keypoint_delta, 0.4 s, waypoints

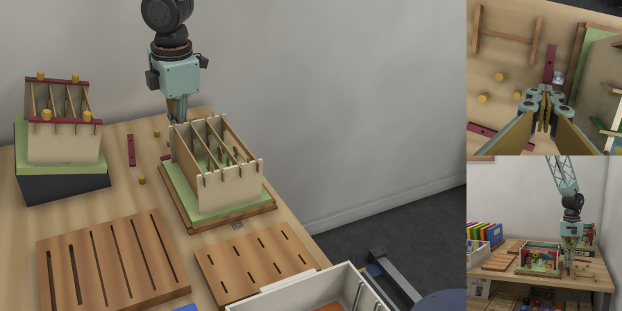R -129 607 875, 0 100 0, 46 0 -89, 0. Base. Camera 639, 0 59 81, 100 -1 0

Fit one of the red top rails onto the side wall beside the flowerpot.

R499507502 B500500500
